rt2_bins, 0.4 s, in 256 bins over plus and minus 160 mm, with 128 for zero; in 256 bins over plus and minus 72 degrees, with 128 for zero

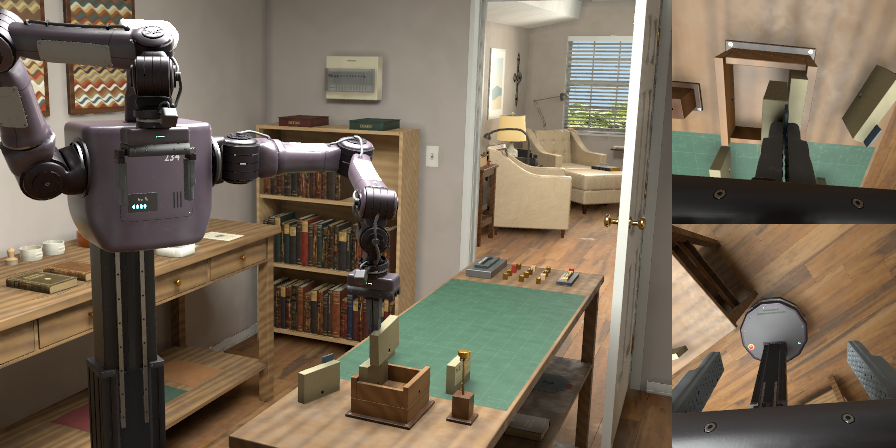R 428 -111 1416, 0 0 -100, 0 -100 0, 110. L 351 429 1069, -5 9 -100, -86 -51 0, 2. Base. Camera 1807 -640 1650, -82 54 -19, 55 84 1

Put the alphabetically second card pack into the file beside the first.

0 129 128 128 128 128 128 0 128 128 107 128 129 127 255 128 128 128
